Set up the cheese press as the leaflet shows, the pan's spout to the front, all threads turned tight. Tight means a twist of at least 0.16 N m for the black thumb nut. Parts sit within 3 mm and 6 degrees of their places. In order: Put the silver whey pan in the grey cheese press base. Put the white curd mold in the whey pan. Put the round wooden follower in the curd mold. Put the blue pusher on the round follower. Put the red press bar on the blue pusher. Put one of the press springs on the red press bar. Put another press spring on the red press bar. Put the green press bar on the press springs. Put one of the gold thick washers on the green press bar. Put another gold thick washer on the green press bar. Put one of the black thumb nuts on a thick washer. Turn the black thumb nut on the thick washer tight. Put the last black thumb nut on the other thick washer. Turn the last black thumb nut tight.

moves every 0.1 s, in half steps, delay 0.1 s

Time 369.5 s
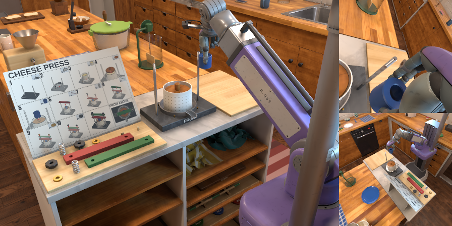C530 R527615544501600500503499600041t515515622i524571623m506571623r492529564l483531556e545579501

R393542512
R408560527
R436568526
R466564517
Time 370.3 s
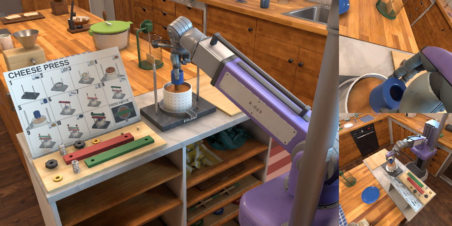C530 R504632548500600500502500600041t515515622i524571623m506571623r492529564l483531556e523592504

hold
Rt501511498
hold
R504500502
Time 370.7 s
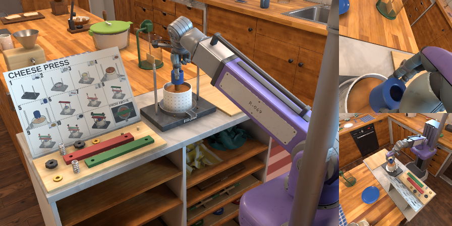C530 R504632548500600500502500600041t515515622i523571623m506571623r492529564l483531556e524592504

hold
hold
R504498500
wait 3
R500502502
R498506502502500498500
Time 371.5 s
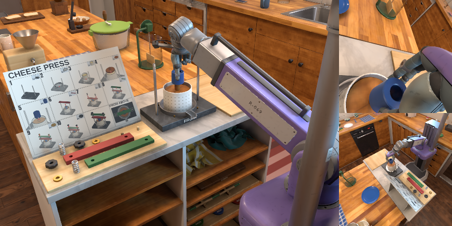C530 R504632548500600500502500600041t515515622i523571623m506572623r492529564l483531556e524592505

R498508502
R500510502
R502510500
R504510500
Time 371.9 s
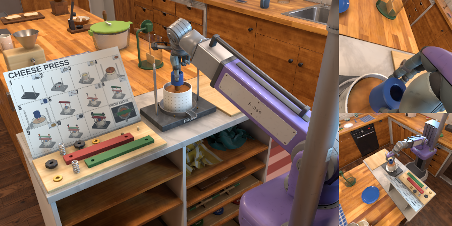C530 R504634549501600501502499600041t515515622i523571623m506572623r492529564l483531556e523593505

R504510500
R502510500
R502510500
R502510500
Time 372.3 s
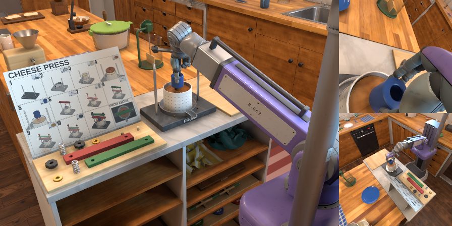C530 R504636549501600501502499600041t515515622i523571623m506572623r492529564l483531556e523596504

R502510500
R502510500
R502510500
R504510500
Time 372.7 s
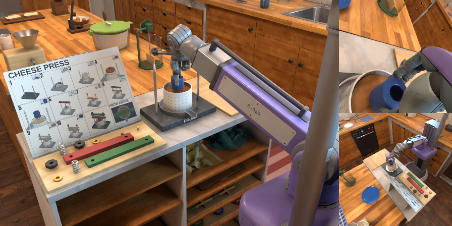C530 R504638549501600501502499600041t515515622i523571623m506572623r492529564l483531556e523598504

hold
hold
R502498500
hold
hold
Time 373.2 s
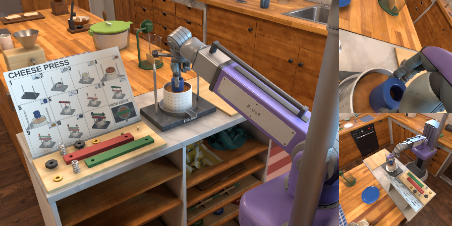C530 R504640549501600501502499600041t515515622i523571623m506572623r492529564l483531556e523599504

Rt500506499i500497499m500497499r500500499
Rt499500500i500501500m500501500r500500499
Rt500499500r499500500
Rt500499500r499500500
Rt500499500i500501500m500501500r500500499
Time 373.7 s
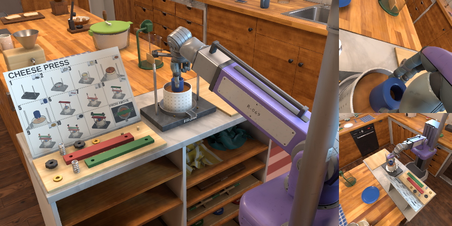C530 R504640549501600501502499600044t515514622i524572623m506573623r492529565l483531557e523599504

Rt500499500r500500499
Rt500495500i500505500m500505500r501500500l500500501
Rt500493500i500510500m500510500r500500503l500500502
Rt500496500r499501509l500500509
Rt500500499l500500506
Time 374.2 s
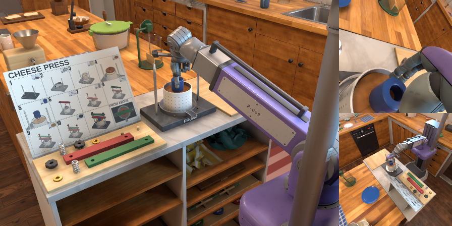C530 R504640549501600501502499600057t515508622i524580623m506580623r492529567l483531558e523599504

Rt500503500r499501506l500501509
Rt500504500r500502504
Rr500501503l500501506
Rr500501503l500501502
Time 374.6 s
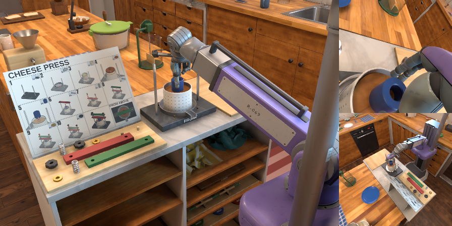C530 R504640549501600501502499600058t515511622i524583623m506584623r491531576l483531567e523599504

R502486500l500501502
R504464500l500501502
R505446491t500503500i500499500m500496500
R512440477t500505500i500498500m500494500
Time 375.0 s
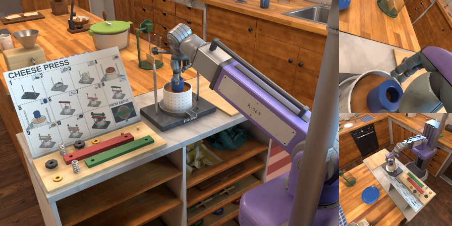C530 R504636549501600501502499600056t515512622i524583623m506584623r491531578l482532570e523597504

R511448449500498500500
R508460415500494500500i500498500m500496500
R489478393500492500500i500498500
R467496387498490500500t500501500i500498500
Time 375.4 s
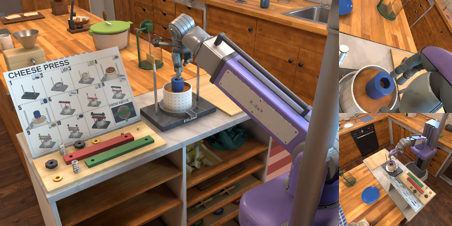C530 R505627537501600501499499600048t515517622i524581623m506577623r491531579l482532570e525589497

R443512393498488500500t500502500i500498500
R426524405498486500500i500498500
R415530414498484500500i500498500
R410532420498484500500i500497500
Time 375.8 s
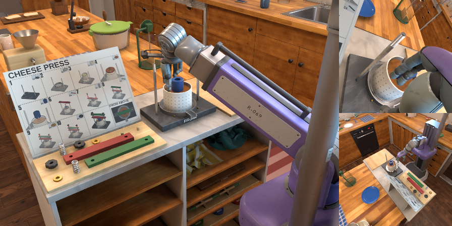C530 R493629517501600501491499600044t515518622i524578623m506577623r491531579l482532570e520590480

R404536425498484500500t500504499i500499500m500497499r500500499
R405538429498482502500t500501500i500499500m500500499
R403540433498482502500
R401540435498482502500m500501500
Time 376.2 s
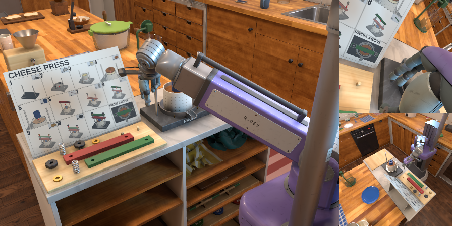C530 R475637503501600501480499598041t515520622i524577623m506575623r491532579l482532570e507596469

R400542439498480502500t500499500
R398544442498478502500
R396548448498476502500
R395550454500476502500
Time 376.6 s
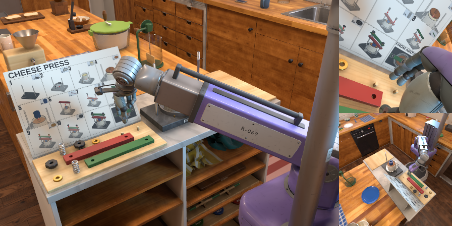C530 R455645491501600500468500595042t515519622i524576623m506576623r491532579l482532570e492602461

R402554463500474502500
R411554473498472502500
R436552484498474502500
R465544491498482502500
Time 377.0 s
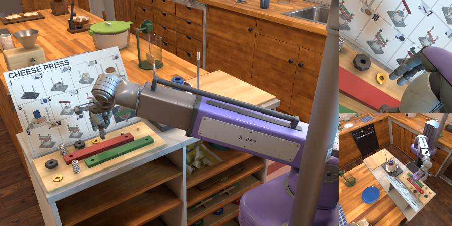C530 R437655484501600500452500588042t515519622i524576623m506576623r491532579l482532570e478609457

R488532497500490502500
hold
hold
hold
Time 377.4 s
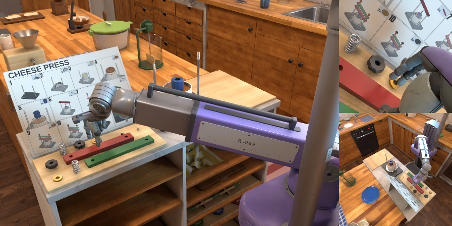C530 R433661484500600500446500584042t515519622i524576623m506576623r491532579l482532570e476615457

R502514502
R502528502
R502536502
R502530500
R502524500
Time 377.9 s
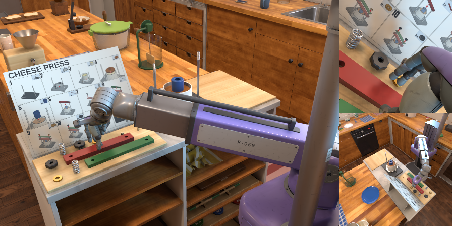C530 R433665484500600500446500584042t515519622i524576623m506576623r491532579l482532570e476619457

R502518500
R502510500
hold
hold
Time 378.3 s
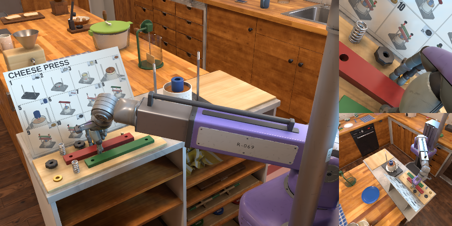C530 R433669484500600500446500584042t515519622i524576623m506576623r491532579l482532570e476622457

Rt500502500i500496500m500499500
Rt500505500i500493500m500496500
Ri500492500m500496500
Rt500505500i500492500m500496500
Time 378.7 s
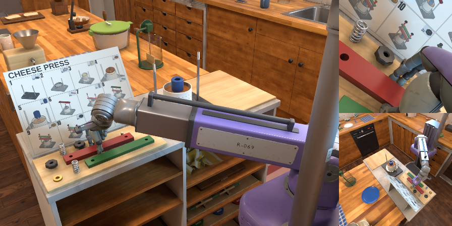C530 R433669484500600500446500584037t515521622i524572623m506574623r491532579l482532570e476622457

Rt500499500i500497500m500496500
Rm500496500
Rm500496500
Rt500502499i500496499m501500500
Rt501511498i499491499m500498499r500499498l500500499
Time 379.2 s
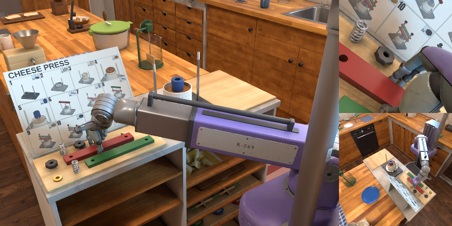C530 R433669484500600500446500584034t515520622i524569623m506569623r491532579l482532570e476622457

Rt502519495i499488498m500494498r500499496l501499496
Rt503524493i498486497m499490496
Rr500499496l502499496
Ri498486497r500499496l501499496
Rt503523493m500491497r500499496
